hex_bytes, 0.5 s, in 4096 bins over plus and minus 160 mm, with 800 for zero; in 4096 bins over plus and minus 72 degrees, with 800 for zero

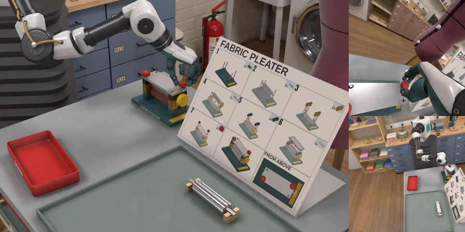R 21 670 1290, 0 100 0, 99 0 17, 19, tips 16 30 124, 24 64 126, 5 64 125, -10 40 60, -21 40 54. Base. Camera 786, 0 52 85, 100 0 0

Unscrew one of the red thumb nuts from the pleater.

8157FF7D1800800D4EC987F68098038007E880280E7FD8038017FF84C7F87F384F800800800
